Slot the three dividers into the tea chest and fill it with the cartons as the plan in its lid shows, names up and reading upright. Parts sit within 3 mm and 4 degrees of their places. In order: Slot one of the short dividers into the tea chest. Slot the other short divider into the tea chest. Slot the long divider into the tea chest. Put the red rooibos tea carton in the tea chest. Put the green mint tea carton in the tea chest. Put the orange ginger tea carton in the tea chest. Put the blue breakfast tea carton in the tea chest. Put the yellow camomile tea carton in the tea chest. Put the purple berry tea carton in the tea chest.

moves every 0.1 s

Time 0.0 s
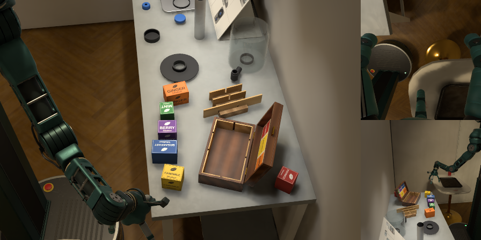C553 R465834407511599499458503409148t500416653i573542653m427542653e411778444

hold
R499500502499500499500t500506500i495497500m505497500
R497499505497501497500t500512500i490494500m510494500
R492498511493501495500t500511500i490494500m510494500
R487496518490501493500t500509500i491495500m509495500
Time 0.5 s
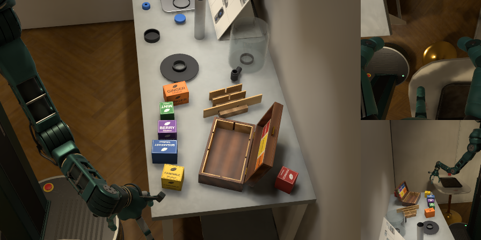C553 R463833410517598491457499410128t500427653i563536653m437536653e407783450

R481493526489500491500t500506500i491495500m509495500
R476490531488500491500t500505500i491495500m509495500
R476489530490500493500t500505500i491495500m509495500
R480491526493499495500t500507500i491495500m509495500
R485494519495499496500t500508500i490495500m509495500
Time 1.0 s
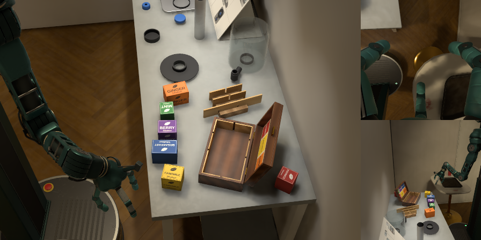C553 R452828424530592474457489411102t500437653i550529653m450529653e390795472

R490496513497499498500t500508500i490494500m510494500
R494498507498500499500t500508500i490494500m510494500
R498499503t500508500i490494500m510494500
Rt500508500i490494500m510494500
Rt500508500i489494500m511494500
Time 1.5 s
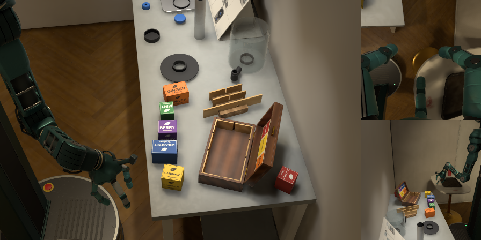C553 R449827427531591472456487411071t500450653i535520653m465520653e386796477

Rt500511500i489494500m511494500
Rt500512500i489493500m511493500
Rt500513500i489493500m511493500 B500500503
Rt500513499i488493499m512493499 B500500513
Rt500513499i494497499m506497499 B500500527
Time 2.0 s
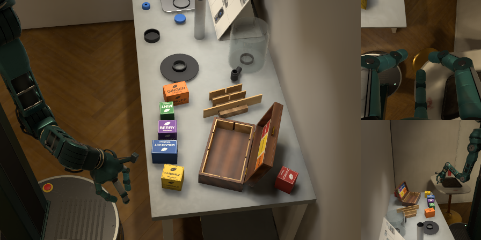C553 R451827429532591473459487410034t500468653i519511653m481511653e386796477

R500500501t500513500i495497500m505497500 B500500541
Rt500512500i497498500m503498500 B500500552
R500500501500499500500t500502499i495497498m505497498 B500500561
Rt500511495i482490491m518490491 B500500569
Rt500502500i499499500m501499500 B500500573
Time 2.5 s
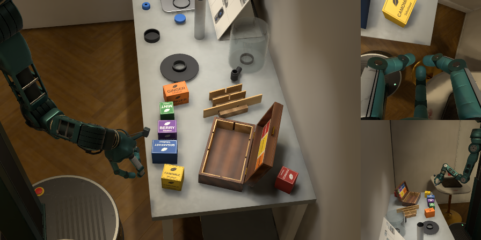C553 R461827451537591481480487403007t500483650i508504649m492504649e388796483

R500500501t500511496i490494494m510494494 B500500574
Rt500517491i482490486m518490486 B500500573
Rt500497501i505503502m495503502 B500500569
Rt500493505i509505505m491505505 B500500562
Ri509505505 B500500553
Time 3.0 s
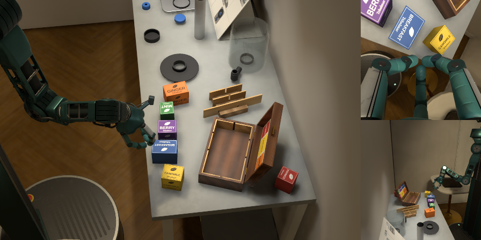C553 R467827479541591491506487401012t500484651i511507651m488507651e388796491

R500500499 B500500541
B500500528
B500500514
R500500499500501500500 B503500504
B512500499
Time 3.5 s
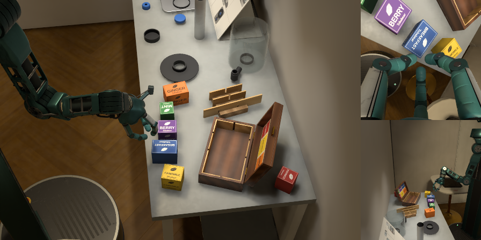C553 R468827487542591493512487402017t500483653i515508652m485508652e388796494

R501500500 B523500499
B534500499
B544500499
B553500499
B558500499
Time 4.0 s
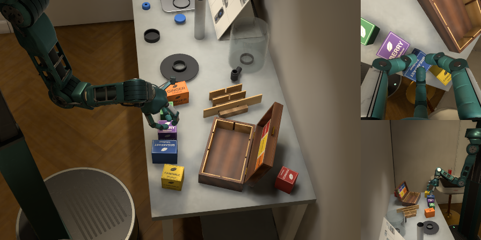C553 R487827499542591493512487402017t500483653i515508652m485508652e405796505

B563500499
B565500499
B566500499
B564500499
B560500499
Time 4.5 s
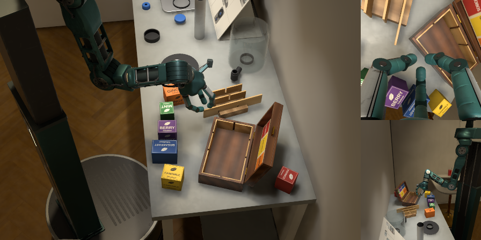C553 R517827518541591493512487402017t500483653i515508652m485508652e434796523

B553500499
B545500499
B536500500
B526500500
B514500500
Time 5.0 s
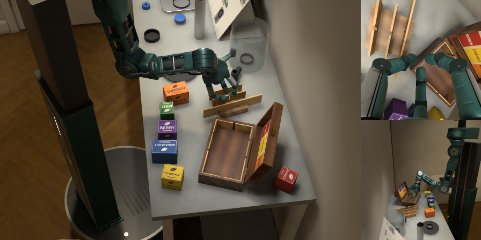C553 R535827528541591493511487401017t500483653i515508652m485508652e454796535

B504500497
B500500489
B499500477
R500500499 B500500464
B500500452
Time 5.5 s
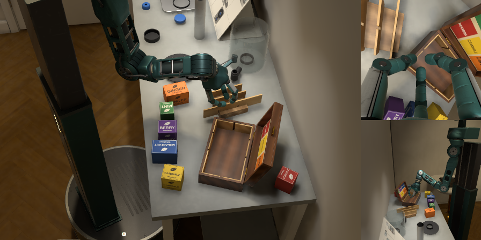C553 R534827519541591490503487401017t500483653i515508652m485508652e455796534

B500500443
R500500499 B500500435
B500500429
B500500426
B500500424
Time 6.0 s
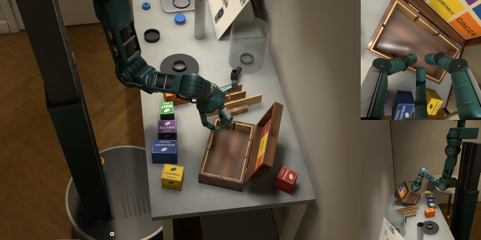C553 R527827491537591480478487403017t500483653i515508652m485508652e455796526

B500500425
B500500429
B500500434
B500500441
B500500451
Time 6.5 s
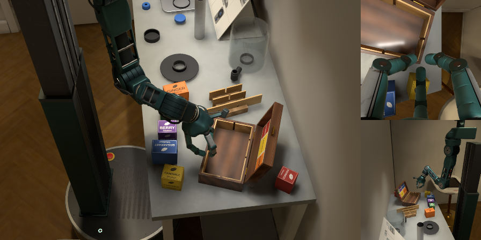C553 R515827467531591471454487412017t500483653i515508652m485508652e453796519

B500500462
B500500474
R501500501 B500500487
hold
hold
B500500500
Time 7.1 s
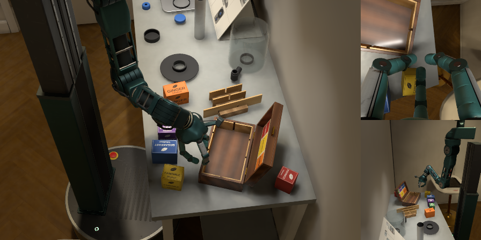C553 R511827461529591469448487415017t500483653i515508652m485508652e452796516

R500497500
R500490500e500491500
R500482500e500482500
R500478500e500478500
R500478500e500479500
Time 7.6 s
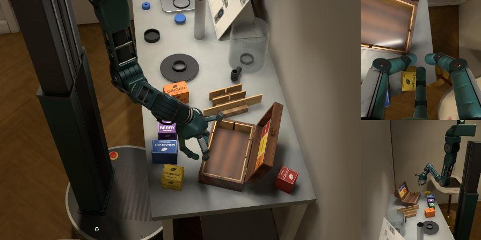C553 R510820461529591469448487415017t500483653i515508652m485508652e452790516

R500482500e500480501
R500490500e499486501
hold
hold
hold
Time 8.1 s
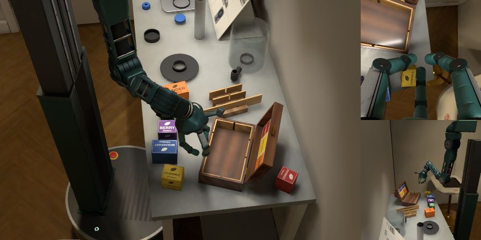C553 R510815461528591469448487415017t500483653i515508652m485508652e452784517

hold
R501499501499499500500
R503501505496495500500
R507503510492489499500
R512504516486481498500
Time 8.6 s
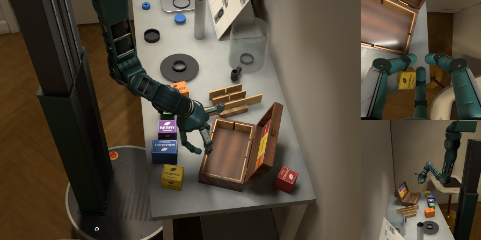C553 R513816464533587465459480411017t500483653i515508652m485508652e451784519

R516506522482475498500
R518506526479471498500
R517506527478470498500
R516505526479469499500
R516504526479469499500
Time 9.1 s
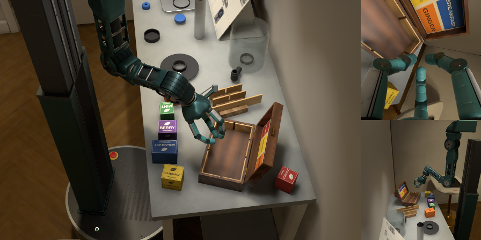C553 R523818477558570458507445417017t500483653i515508652m485508652e444785529

R515504526479469499500
R514504526479469499500
R513504526479469499500
R512504526479469500500
R511504527479469500500
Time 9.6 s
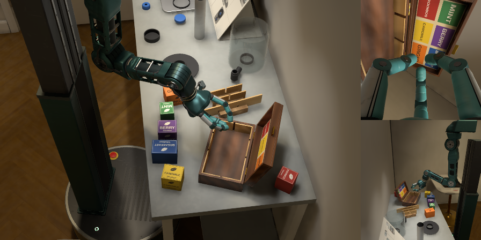C553 R531820492579555474544419461017t500483653i515508652m485508652e437785533

R510504526479469500500
R509504526479469500500
R509504526479469500500
R508505526479470500500
R508505526479470500500
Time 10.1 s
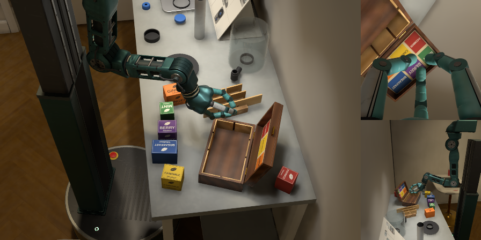C553 R536823507586550502549416524017t500483653i515508652m485508652e433784532

R507505526479469500500
R506505526478469500500
R505505525478470500500
R505505525478470500500
R505506525478470500500
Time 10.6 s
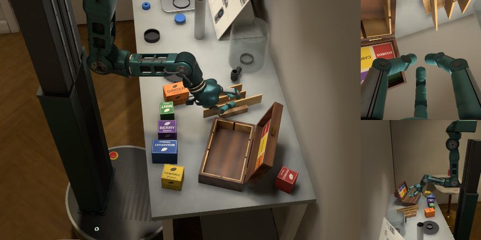C553 R539826522577558528518438577017t500483653i515508652m485508652e433784530

R504507524478470500500
R504507523478471500500
R504507523477471500500
R503507523477471499500
R503508522477471499500
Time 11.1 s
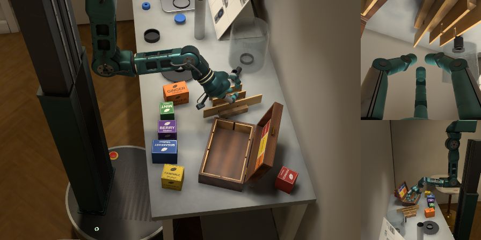C553 R541830535558573538469477592017t500483653i515508652m485508652e436785527

R502509521477471500500
R502508522477471500500
R502509522477471499500
R502510521477471499500
R501509519477473499500
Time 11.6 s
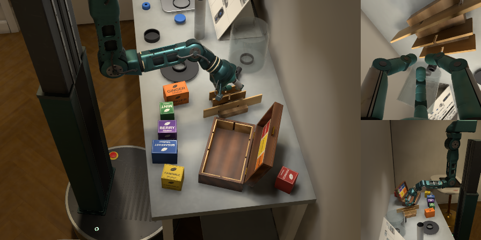C553 R541836547539588528424514564017t500483653i515508652m485508652e441785527

R500509518479475499500
R499508515484480499500
R500506511488485499500
R499505508490488500500
R499504506492490500500
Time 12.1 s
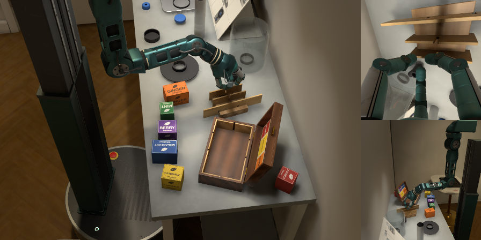C553 R541840553533593514409528531017t500483653i515508652m485508652e444785527

R499503505494492499500
R500503505495494499500
R500502503497496500500
R500500501499499500500
hold
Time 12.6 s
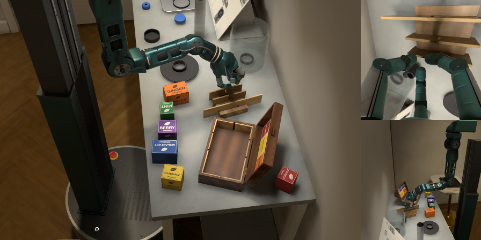C553 R541841554533594510407530522017t500483653i515508652m485508652e445785527

hold
R499507500
R498515500500499501500
R498517500
R500516500t500502500i498499500m502499500
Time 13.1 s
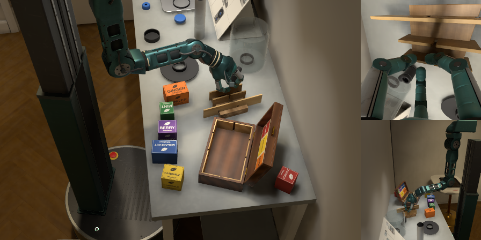C553 R540847554532594511407529521017t500483653i515508652m485508652e445785527

R500514500t500504498i495497498m505497498
R500510499t500502500i498499500m502499500
R499505499
Rt500499501
hold
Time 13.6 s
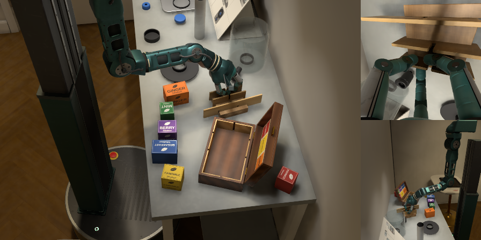C553 R540850554532594511407529521013t500485653i513507652m487507652e446785528

R500500500t500503500i498499500m502499500
Rt500505500i496498500m504498500
Rt500505500
Rt500506500i495497500m500500499
Rt500506499i500500499m500500499
Rt500503499i498499499m503498499
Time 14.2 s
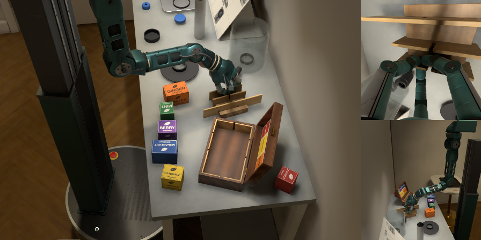C553 R540850554532594511407529521006t500491653i509505653m487507653e446785528

Rt500505497i493496496m511494495
Rt500509494i486492492m518490490
Rt500513492i483490489m521488487
hold
Ri485492490
Rm519489488
hold
R500499500
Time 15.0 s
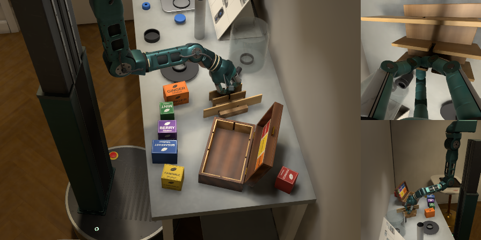C553 R540850554532594511407529521001t500493652i506504651m489506653e446785528

R500493500
R500484500501501500500
R499474498502502499500
R499467494503503497500
R500461482504507496500
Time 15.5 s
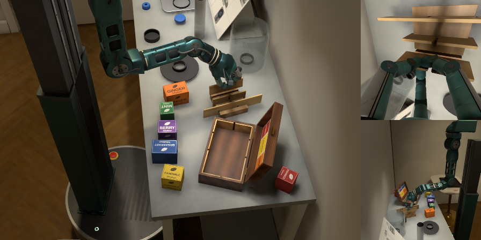C553 R540840553534593513408531524001t500493652i506504651m489506653e442785526

R500460468504512496500
R500473454502515498500t499511494i485493490
R501488444500516499500i485493490m520488487
R501500440498516500500t499511494i485493490
R501505440497516501500t499511494i485493490
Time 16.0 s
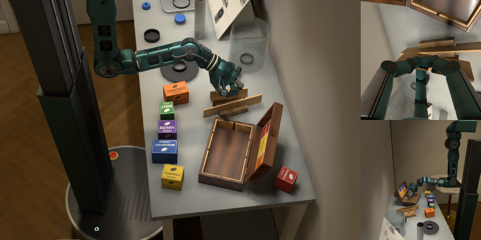C553 R540828527541591505419533548001t500493652i506504651m489506653e437785527

R503509442498516502500t499511494i485493490
R505512446499515502500t499511494i485493490
R504516455499512503500t499511494i485493490
R502517466499509504500t499511494i485494490
R501514478500507504500t499511494i485494490
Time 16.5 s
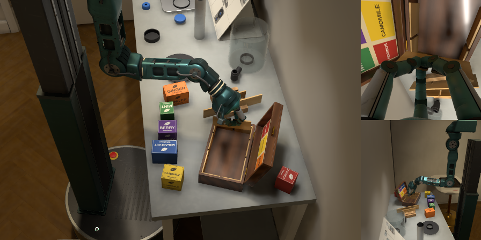C553 R541835501536593495431530566001t500493652i506504651m489506653e443785528

R501510487500505503500t499510494i485494490m520488487
R500506494500502502500t499510494i485494491m520488487
Rt499510494i485494491m520488487
Rt499510494i485494491m520488487
Rt499510495i485494491m520488487
Rt499510495i485494491m520487487
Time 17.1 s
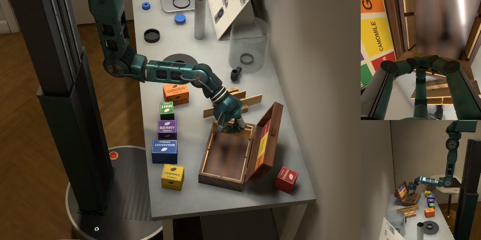C553 R541838498533594494433527569001t500493651i506504651m489506653e446785527

R500502500501500500500t499510495i485494491m520487487
R501504499502499499500t499510494i485494490m520487486
R501504499502499499500t499510494i485494490m520487486
R500504500t499510494i484494490m520487486
R500504500t499510495i485495491m520487487
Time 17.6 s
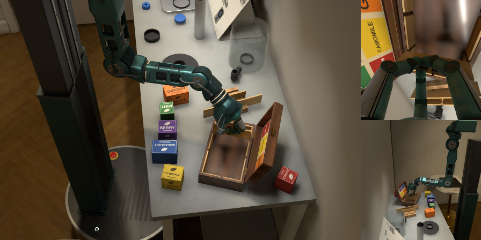C553 R541840498533594497433526569001t500493651i506504651m489506653e446785527

R500505500t499510495i485495491m520487487
R500504501t499510495i485495491m520487487
R500503501t499510494i485495491m520487486
R500502500t499510494i485495491m520487486
R500502498t499510494i485495491m520487486
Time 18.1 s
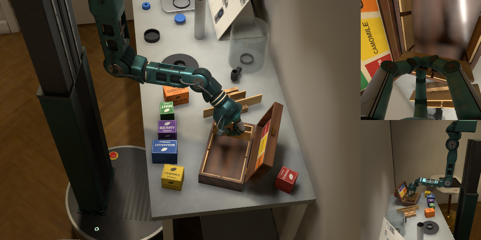C553 R541842498533594497433526569001t500493652i506504651m489506653e446785527

R500502499t499510495i485495491m520487486
Rt499510495i485495491m520487486
Rt500512493i485491490m519489488
hold
hold
R500505500
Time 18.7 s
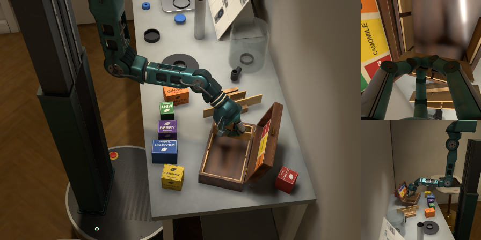C553 R541842497533594497433526569001t500493651i506504651m489506653e447785527

R500511501
R500513500
R500512500
R500512500
R500512500
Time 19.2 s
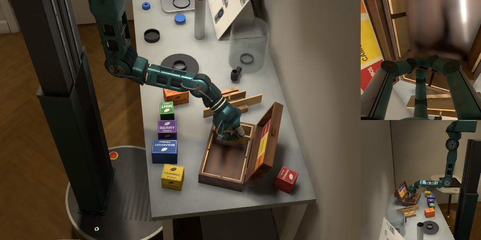C553 R541849498533594497433526569001t500493651i506504651m489506653e447785527

R500510500
R500507500
hold
hold
hold
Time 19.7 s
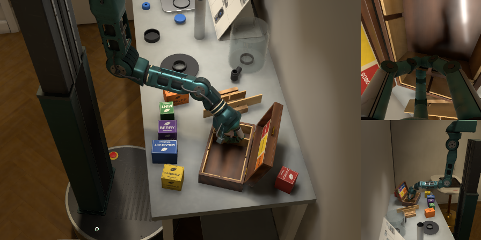C553 R541852498533594497433526569001t500493651i506504651m489506653e448785527

Rt500506497i492496496m510494495
Rt500501500i499500500m501500500
Rt500499500i501500500m499500500
Rt500498499i501501499m499501499
Rt500498499i502501499m499501499
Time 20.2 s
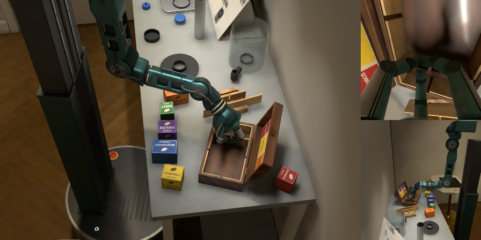C553 R541852498533594497433526569006t500491652i508504651m487508653e448785527

Rt500497499i502501499m499501499
Rt500493501i506503501m496502500
Rm497502500
Rm499501500
Ri502501501m501499500
Rt500499500i501501501
